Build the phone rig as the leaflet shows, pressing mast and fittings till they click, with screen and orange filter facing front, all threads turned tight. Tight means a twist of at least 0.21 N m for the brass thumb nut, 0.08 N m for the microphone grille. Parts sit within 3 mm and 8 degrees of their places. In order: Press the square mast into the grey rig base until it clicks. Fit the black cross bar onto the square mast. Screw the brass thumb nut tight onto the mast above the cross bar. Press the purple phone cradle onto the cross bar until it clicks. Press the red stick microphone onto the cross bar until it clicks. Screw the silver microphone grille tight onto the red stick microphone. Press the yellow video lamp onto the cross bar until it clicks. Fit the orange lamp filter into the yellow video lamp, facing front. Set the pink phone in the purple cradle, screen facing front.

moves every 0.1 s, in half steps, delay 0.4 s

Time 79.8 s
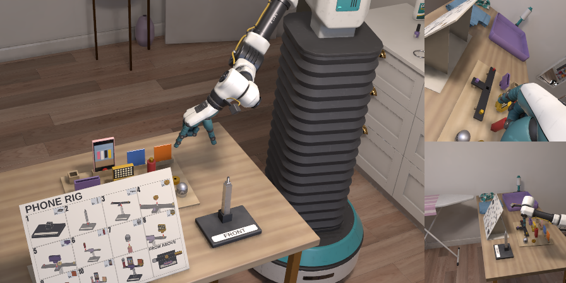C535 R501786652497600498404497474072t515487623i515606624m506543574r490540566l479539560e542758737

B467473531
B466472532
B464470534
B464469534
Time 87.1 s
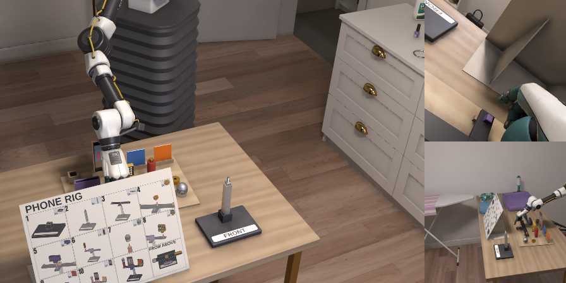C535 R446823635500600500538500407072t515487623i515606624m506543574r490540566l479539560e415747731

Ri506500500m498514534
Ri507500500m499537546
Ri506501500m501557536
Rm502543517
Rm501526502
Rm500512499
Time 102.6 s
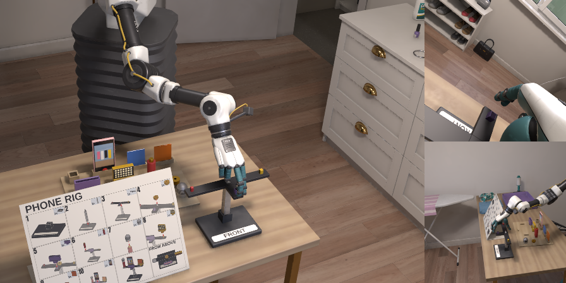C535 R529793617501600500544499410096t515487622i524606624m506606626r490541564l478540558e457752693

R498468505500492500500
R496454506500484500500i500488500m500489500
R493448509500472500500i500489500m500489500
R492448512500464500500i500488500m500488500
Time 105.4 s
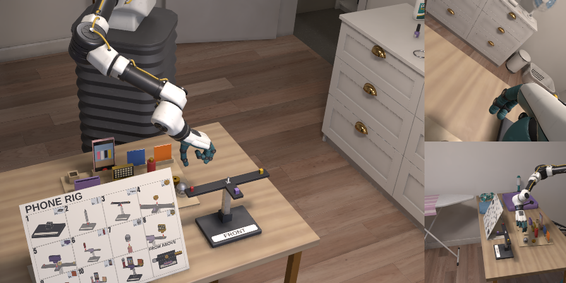C535 R501803652501600501590499545048t515515624i524578625m506578625r490540566l479539560e420715672

R467540542500462500500
R469536542500462500500
R468536540501464502500
R475536531501472502500
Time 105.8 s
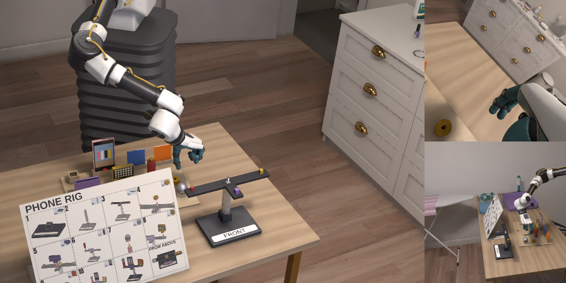C535 R494812660500600500574499568048t515515624i524578625m506578625r490540566l479539560e418723675

R484536521500482500500
R493526511
R500512504498498501500
hold
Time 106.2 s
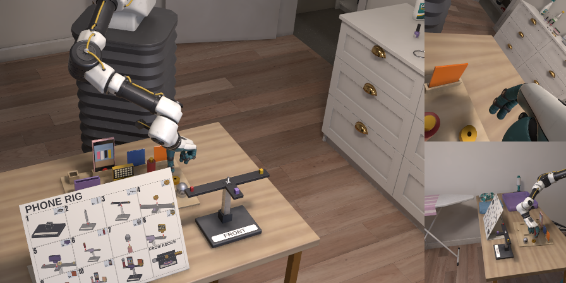C535 R487820668500600501553499585048t515515624i524578625m506578625r490540566l479539560e416733679

hold
hold
hold
hold
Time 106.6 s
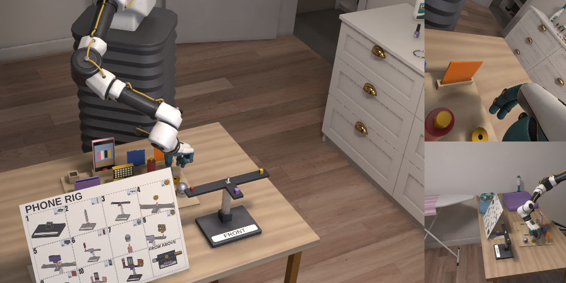C535 R486826670500600500548500588048t515515624i524578625m506578625r490540566l479539560e416740682

R502498499
hold
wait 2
R500520500
R499542498500498500500
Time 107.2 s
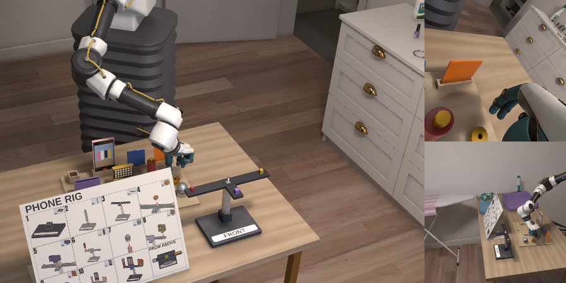C535 R486826669500600500548500588048t515515624i524578625m506578625r490540566l479539560e416741682

R500548500
R500538500
R501520502
R499506503
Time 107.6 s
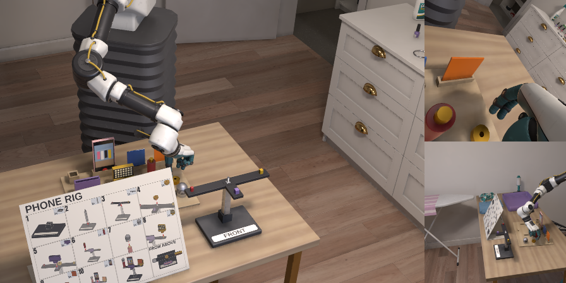C535 R486829669500600500548500588048t515515624i524578625m506578625r490540566l479539560e417743684

hold
hold
Rt500506500i500496500m500495500
hold
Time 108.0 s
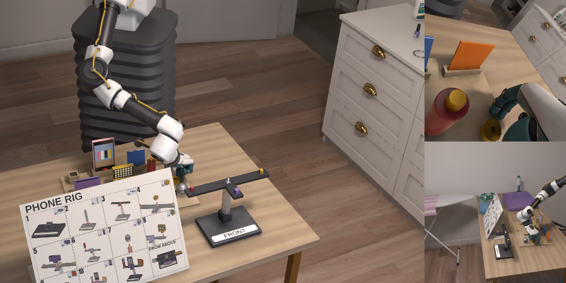C535 R486836669500600500547500588048t515515624i524578625m506578625r490540566l479539560e421752689

Ri500496500m500495500
Rt500504500i500496500m500495500
Ri500496500m500495500
Rt499503500i500496500m500495500
Rt499503500i500496500m500495500
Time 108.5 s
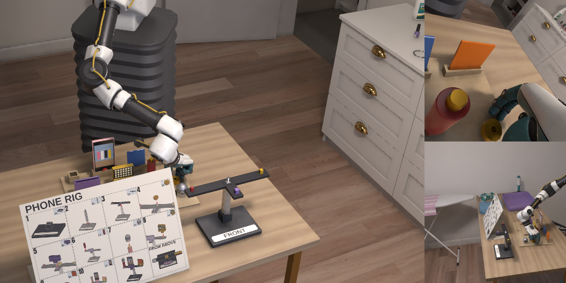C535 R486836669500600500547500588040t515519624i524575625m506575625r490540566l479539560e421752689

Rt500503500i500496500m500495500
Rt500504500i500496500m500499500
R501496502t500499500i500496500
Ri500496500
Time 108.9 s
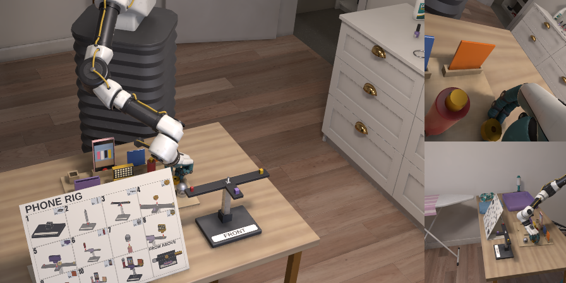C535 R486836669500600500547500588031t515523624i524570625m506569625r490540566l479539560e421752689

Rt500506499i499499500m500495499
Rt501514497i499497499m500493498r500500497l500500497
Rt501512498i499498499m500495498l501500497
R501492502t501512498i499496499m500494498r500500497
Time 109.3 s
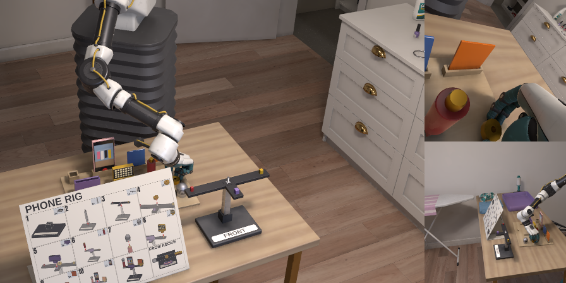C535 R486836669500600500547500588027t515524624i524566625m506567626r490540566l479539560e421752689

R501474502t501512497r500500497l501501497
R503448501m500493497
R505420496500504500500t501512497i499495498r500500497l500500498
R510402492500508500500t501513497i499494498m500492497r500501497l500500498
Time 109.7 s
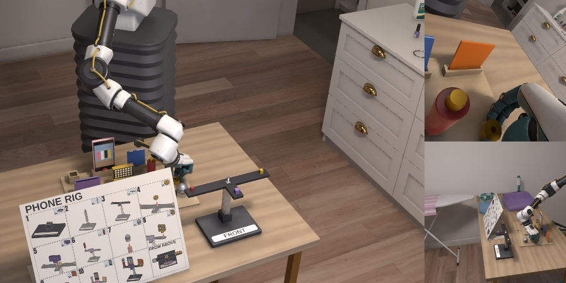C535 R486836669500600500547500588025t515525624i524566625m506566626r490540564l479539557e421752689

R517398483500516500500t501515496i499493498m500491497l500500498
R527398475500524500500t501516496r500501497l500501498
R536416465500532500500l500501498
R542430459500536500500r500501498
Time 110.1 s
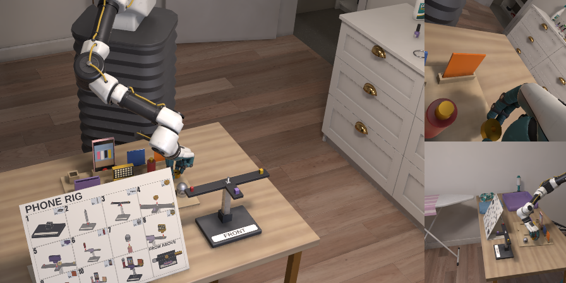C535 R487827668500600500548500588025t515526624i523566625m506566625r490540561l479540555e417743683

R542442459502538499500
R543442456500538500500
R544448453500538500500r499502499l500501500
R549452448500538500500
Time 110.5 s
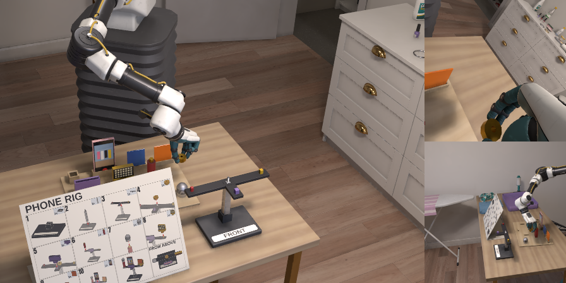C535 R492807663500600499562501578025t515526624i524565625m507566625r490541557l478541552e419717673

R554458444500538500500
R557464440497536499500
R560472437497534499500
R562478436498532501500
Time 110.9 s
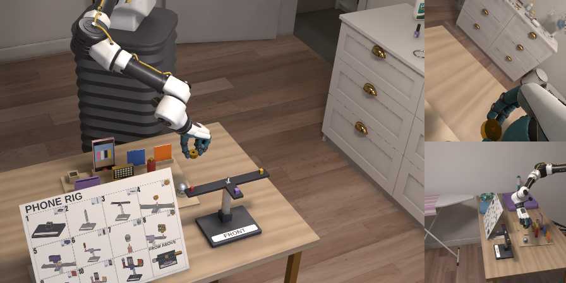C535 R501796653500600500581500558025t515526624i524565625m507566625r490542556l478541551e422711672

R562482438498530501500
R560484439498530501500
R553492448498526501500
R536508470498516501500
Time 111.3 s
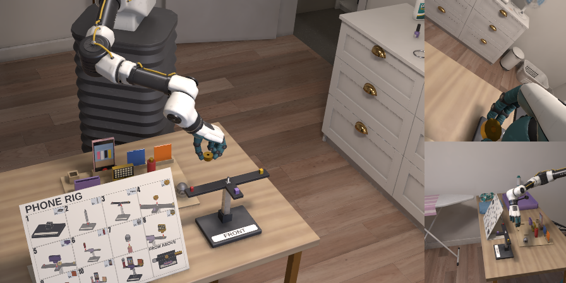C535 R513788639500600500594500535025t515526624i524565625m507566625r489543556l478542551e427728675

R517518487
R501512497
R496500501
R494496502498502501500
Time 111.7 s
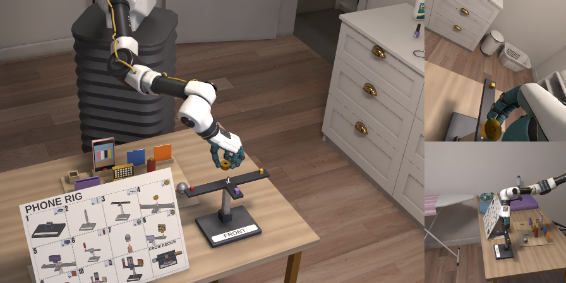C535 R525786626500600501599500514025t515526624i524565625m507566625r489543556l478542551e450738681

hold
hold
R496496506
R491498505499500498500
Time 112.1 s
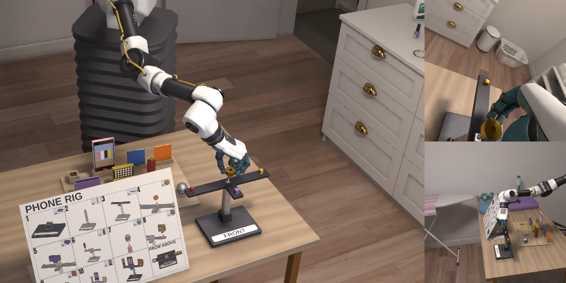C535 R528789624500600500599500512025t515526624i524565625m507566625r489543556l478542551e456738683

hold
hold
hold
hold
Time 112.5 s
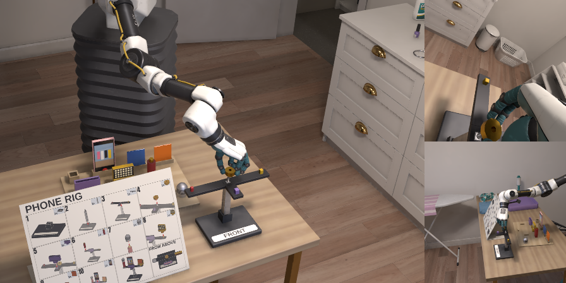C535 R528789624499600500599501511025t515526624i524565625m507566625r489543556l478542551e456738683

hold
R496494508
hold
hold
hold
